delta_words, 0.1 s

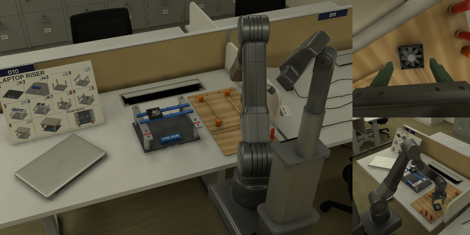R 308 1149 1508, 0 100 0, -7 0 -100, 77. Base. Camera 1213, -1 61 79, 100 2 0

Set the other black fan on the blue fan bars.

R right 2 down 15 near 1 tipnear 1 ccw 1 tipleft 3 B500500500
